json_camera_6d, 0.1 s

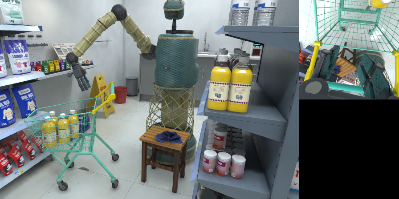R -480 -92 1596, 35 90 26, 2 -29 96, 55. Base. Camera 1195, 2 -96 -29
{"arm": {"position": [-0.480, -0.092, 1.596], "rotation": [-0.938, 0.324, 0.122, 0.025, -0.289, 0.957], "gripper": 0.055}, "base": [0.000, 0.000, 0.000]}

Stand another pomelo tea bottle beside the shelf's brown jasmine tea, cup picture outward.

{"arm": {"position": [-0.521, -0.074, 1.628], "rotation": [-0.973, 0.228, 0.045, -0.024, -0.291, 0.956], "gripper": 0.055}, "base": [0.000, 0.000, 0.000]}
